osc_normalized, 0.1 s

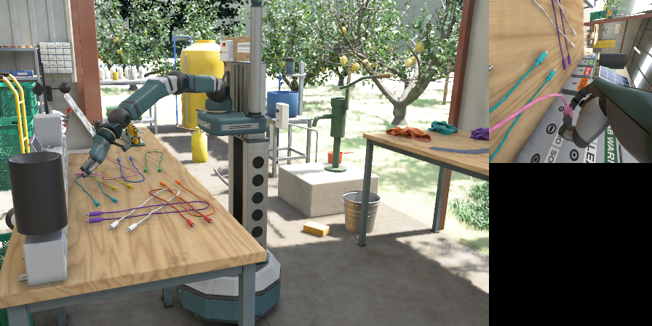R 719 537 83, 69 -9 -72, 11 99 -2, 5, tips 18 32 107, 20 60 109, 6 45 62. Base. Camera 753 1989 482, -37 -89 -25, -92 39 1

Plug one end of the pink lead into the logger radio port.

[-0.002, -0.023, -0.075, 0.003, 0.000, -0.009, 1.00, 0.000, 0.000, 0.000, 0.000, 0.000, 0.000, 0.000, 0.000, 0.000, 0.000, 0.000, 0.000]
